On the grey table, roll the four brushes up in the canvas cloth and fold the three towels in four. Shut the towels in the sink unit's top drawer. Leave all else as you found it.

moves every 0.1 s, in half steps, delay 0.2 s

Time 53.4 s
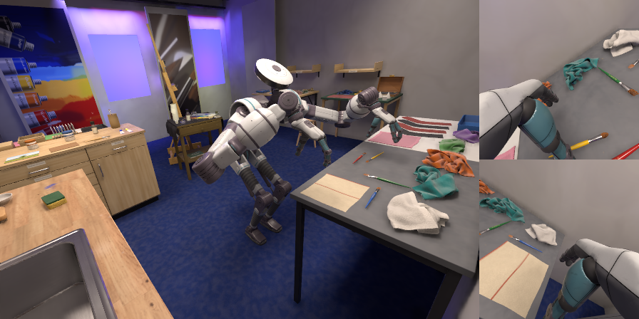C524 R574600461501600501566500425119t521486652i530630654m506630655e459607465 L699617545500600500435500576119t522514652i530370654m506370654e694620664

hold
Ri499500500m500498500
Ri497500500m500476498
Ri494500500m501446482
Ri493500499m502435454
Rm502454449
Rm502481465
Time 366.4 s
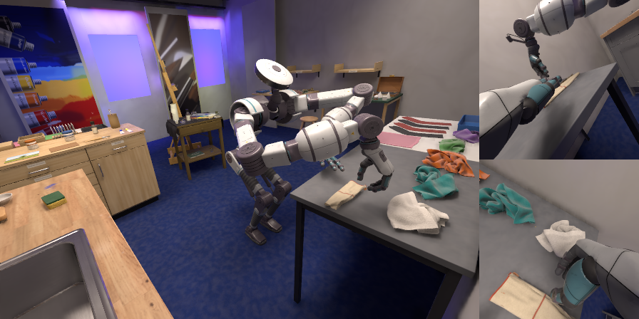C524 R625626443478590537561542433032t521532653i530584655m506584654e510596456 L616651517504590457491543590035t573372592i538323619m506311626e700566622

R493514508 L517500515
hold
hold
L500500500500500500500
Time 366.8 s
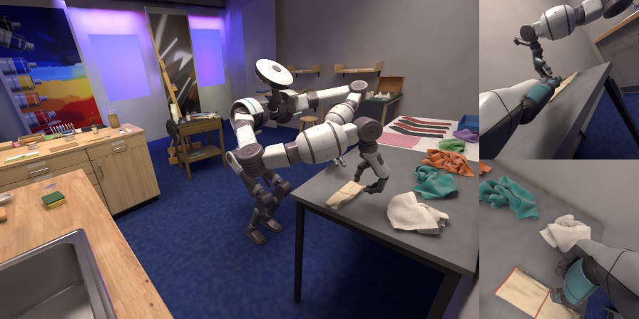C524 R624629445476589539561545435032t521532653i530584655m506584654e509597456 L621650522501591458497542591035t573372592i538323619m506311626e701564636

hold
hold
hold
L497502492500498500500e501508490
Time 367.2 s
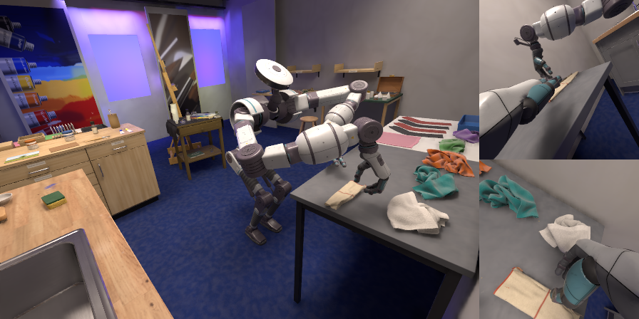C524 R624629445476589539561545435032t521532653i530584655m506584654e510597456 L621650522501591458497542591035t573372592i538323619m506311626e701564636

L493502483e499518480
L486502473500496500500e500528466
L483504465500494500500
L475504454500492500500
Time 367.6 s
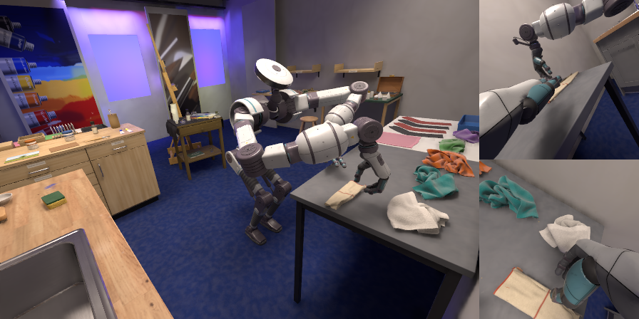C524 R624629445476589539561545435032t521532653i530584655m506584654e510597456 L620651520501591458496542591035t573372592i538323619m506311626e701565634

L472508448500492498500
L470512444500490498500e485512407
L472514444498490500500e479512408
L474514444498490500500
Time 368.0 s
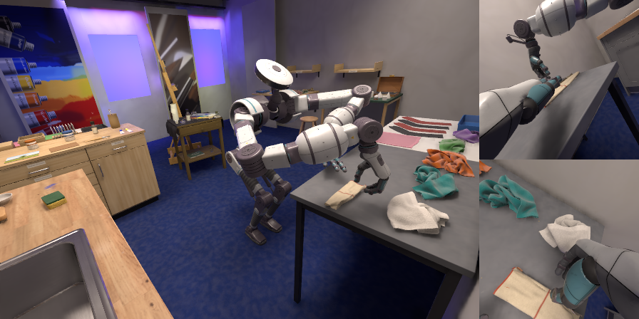C524 R624629445476589539561545435032t521532653i530584655m506584654e510597456 L614652509504591459490542590035t573372592i538323619m506311626e699570615

L474518446500490498500
L474520446500490498500e472524420
L474520446498490498500e469524424
L474522448498490500500e469526430
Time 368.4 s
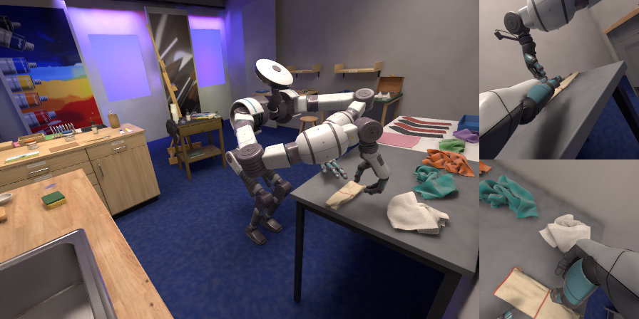C524 R624629445476589539561545435032t521532653i530584655m506584654e510597456 L609656497508591459483542589035t573372592i538323619m506311626e693574597

L476526450498490500500e465528431
L483530463500492500500
L490532475500494500500
L495528490
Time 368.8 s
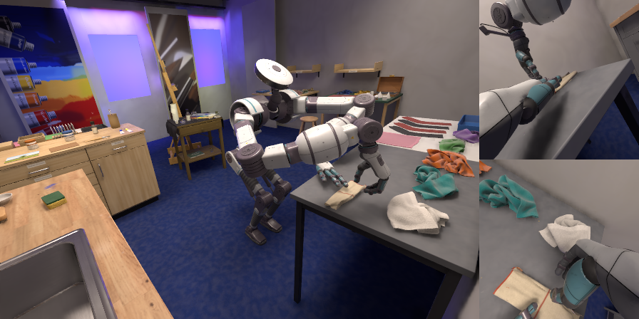C524 R624629445476589539561545435032t521532653i530584655m506584654e510597456 L604661487510591460477542588035t573372592i538323619m506311626e687579584

L498522498498498498500
L502512500
L500508500500500500500
hold
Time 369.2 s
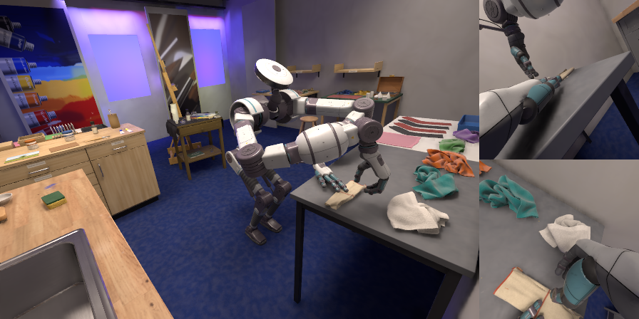C524 R624629445476589539561545435032t521532653i530584655m506584654e510597456 L603665486512590459476543587036t573372592i538323619m506309624e686584582

hold
L500502504
L498502506e496494496
L493502510e498494496
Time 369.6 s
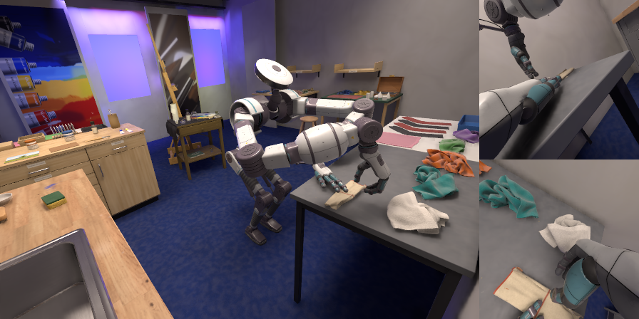C524 R624629445476589539561545435032t521532653i530584655m506584654e509597456 L603666486512590458476543587036t573372592i538323619m506309624e686585582

L489502513e498498496
L485502517e498502496
L483500519e496506496
L485500519e496504496
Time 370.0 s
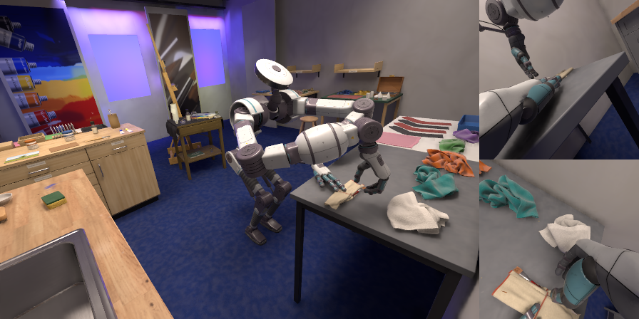C524 R624629445476589539561545435032t521532653i530584655m506584654e510597456 L602666488512590458476543587036t573372592i538323619m506309624e685584581

L487500515e498500496
L489502511
L493502508
hold
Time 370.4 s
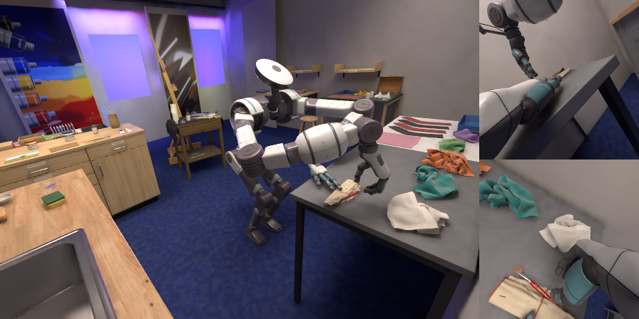C524 R624629445476589539561545435032t521532653i530584655m506584654e510597456 L599666491512590459476543587035t573372592i538323619m506310625e685585581

L500500500
hold
hold
hold
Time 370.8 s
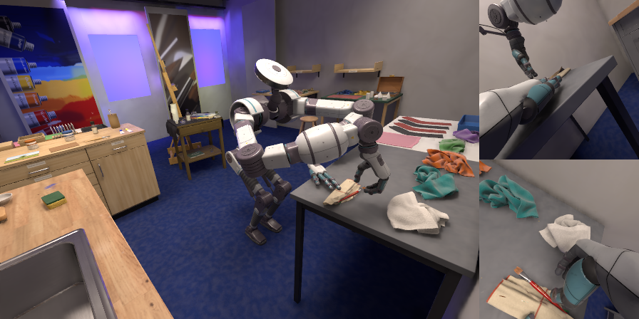C524 R624629445476589539561545435032t521532653i530584655m506584654e510597456 L598666492512590459476543587035t573372592i538323619m506310625e685586580

hold
hold
L498500502
L494500506
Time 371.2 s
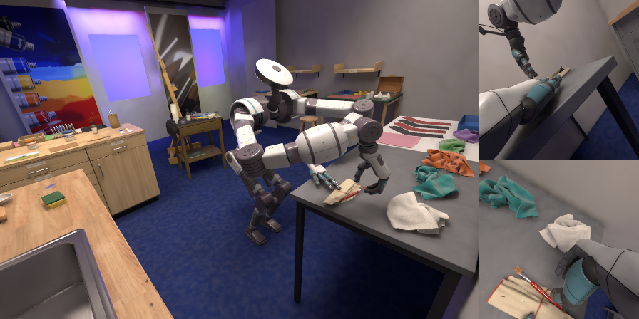C524 R624629445476589539561545435032t521532653i530584655m506584654e510597456 L598666492512590459476543587035t573372592i538323619m506310625e685586580

L491502509
L489502513
L491502511
L493502508
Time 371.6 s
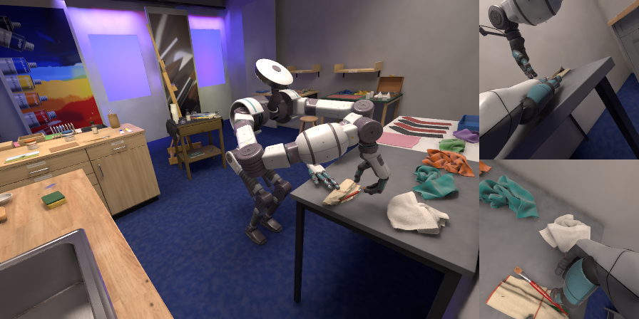C524 R624629445476589539561545435032t521532653i530584655m506584654e510597456 L597666493512590459476543587036t573372592i538323619m506309624e684586580

L496502504
hold
hold
hold
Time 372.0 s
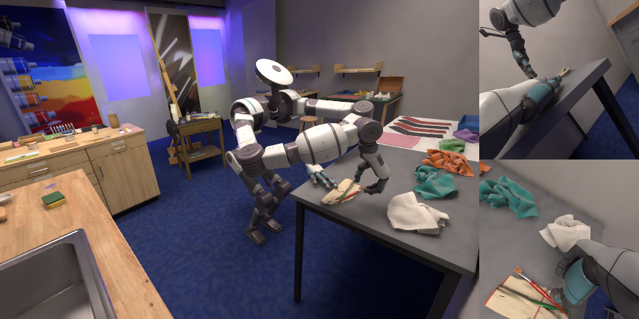C524 R624629445476589539561545435032t521532653i530584655m506584654e510597456 L595666495512590459476543587036t573372592i538323619m506309623e684588580

Rt500503500i500497500m500499500 L500490500e500484498
R500498502496500498500m501500500 L502476500e504474502
R496496504492502495500t500507499i500495499m500498500 L506456500502502500500e507460511
R494494506490502493500t500501500i500499500m500497500 L518446501e516454525
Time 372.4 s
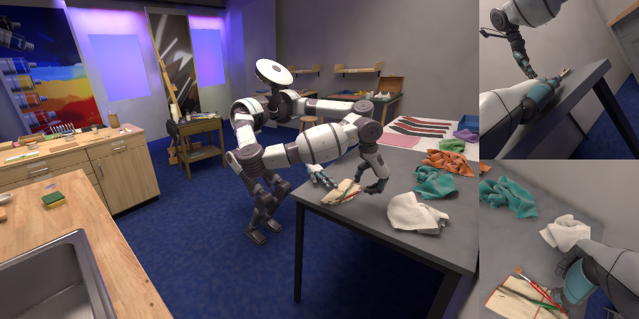C524 R624629445476589538561544435028t522534653i530582655m506584654e509597456 L596664495512590459476543587035t573372592i538323619m506310625e684585580

R493494510489502491500m500498500 L545450511500504500500e534448559
R493494510485502489500 L573462521500508500500e545454594
R493496510485502489500 L590474529500508500500e552460616
R493494512485500489500t500499500 L594482531500506502500e549464624
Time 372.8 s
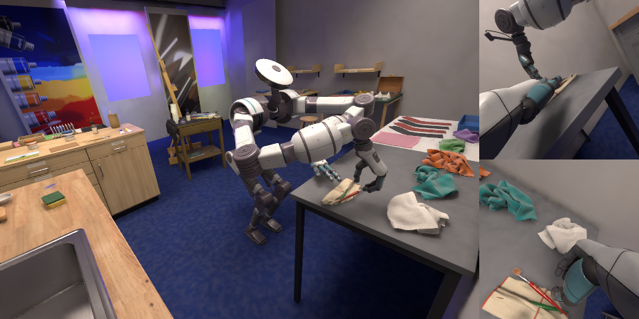C524 R623628446482593532562536431025t521536653i530581655m506582654e506597456 L602655496511591459478542588035t573372592i538323619m506310626e688578585

R491496511485500491500e468498500 L592486533500506502500e541474625
R491496509485502489500e468496500 L592488535500506500500e531478629
R491498511485502489500 L589490539500506500500e525484626
R491500513487502489500 L589492543e521484628
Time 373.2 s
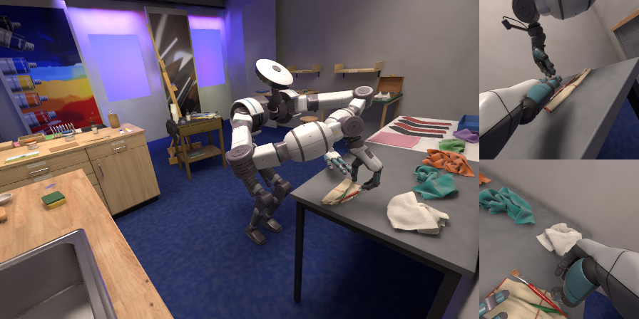C524 R621627447490598520564521426026t521535653i530581655m506582654e497597456 L623651504509590458483543589035t573372592i538323619m506311626e699569616

R489502513487500489500 L589492543500504502500e509488621
R489504511487500489500 L587494544500504502500e505492623
R489506511485500489500 L585494544500504500500e501506624
R489502511485502489500 L585494546500504500500e495520626
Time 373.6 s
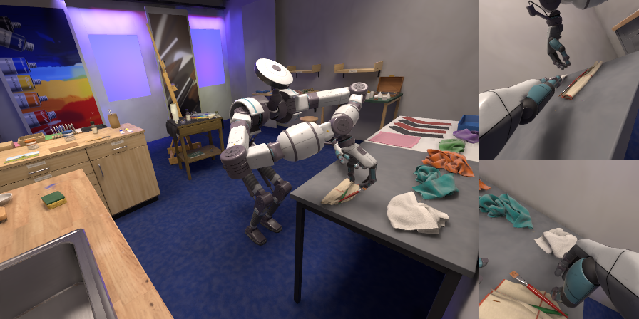C524 R620627449497599511565510425026t521535653i530581655m506582654e492598456 L639649511507590458486543589035t573372592i538323619m506311626e702567636

R489506515487502489500 L585494548502504500500e489516620
R489506515487500489500 L583494550500504500500e482520613
R489508511487500491500 L573496545500504500500e481516597
R491506509489500491500 L561500541500504502500e480516579
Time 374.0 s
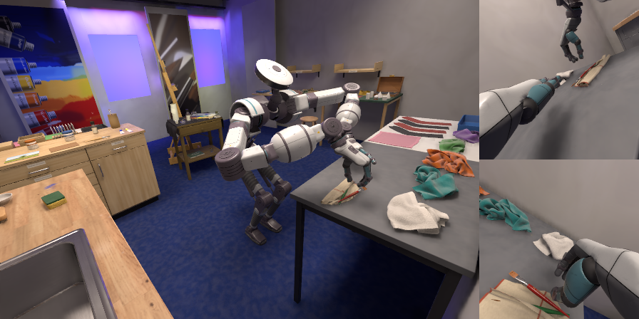C524 R618629452506600499565495424026t521535653i530581655m506582654e484600458 L659648523506591458489542590035t573372592i538323619m506311626e700571667

R493508508492500495500 L546502529e486510557
R498502506496500496500 L531500518e490506533
R500502502498500498500 L513502509e495506514
R500500500 Le499504508
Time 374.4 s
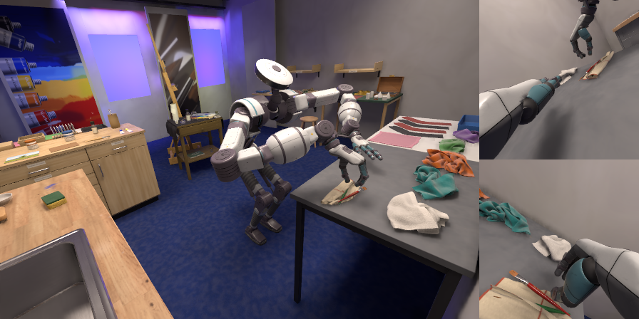C524 R617629453511599492564487424026t521535653i530581655m506582654e481601458 L669648529504590458491543590035t573372592i538323619m506311626e697573679

L500500500
hold
hold
hold
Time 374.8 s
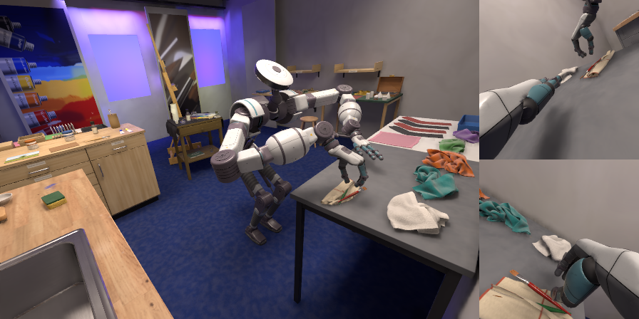C524 R617630453512599492564486424026t521535653i530581655m506582654e480602458 L670648530504591458491542590035t573372592i538323619m506311626e696574681

R496504506496500498500
R491510511492500493500
R482516521485500489500
R476522526479502484500e457514515
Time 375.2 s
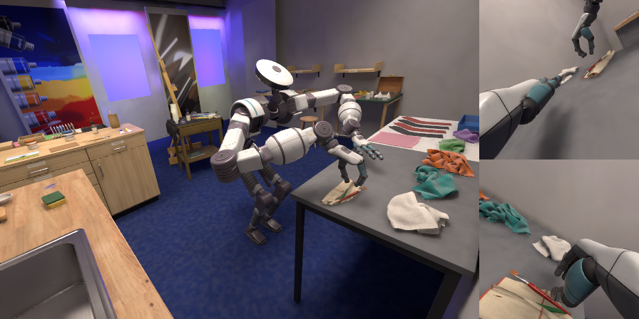C524 R616630454514598489564483425026t521535653i530581655m506582654e479603459 L670648530504591458491542590035t573372592i538323619m506311626e696574681

R474526532477502482500
R476524532479500482500
R482522527483500487500
R489514517489500491500
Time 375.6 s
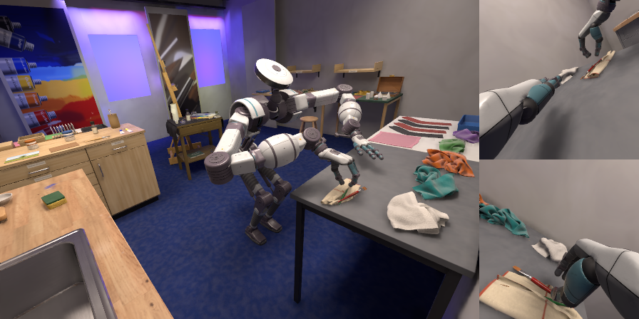C524 R612635460525593474560464428026t521535653i530581655m506582654e470607462 L669648530504591458491542590035t573372592i538323619m506311626e696573681

R495508508494500496500
hold
R500500500
hold
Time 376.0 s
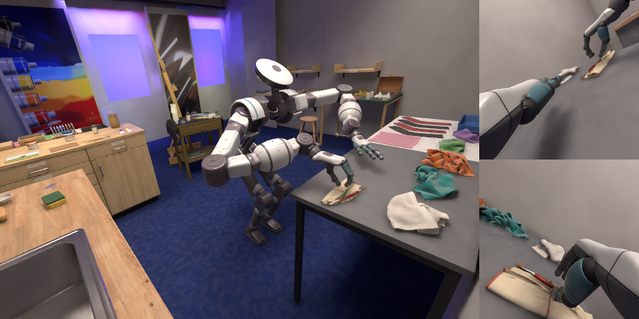C524 R610637461529591469558458431026t521535653i530581655m506582654e467609463 L670648530504591458491542590035t573372592i538323619m506311626e696573681

hold
R500502500
R500506500498500500500
R500510502496500498500
R500514502494500496500
R498518500494500494500
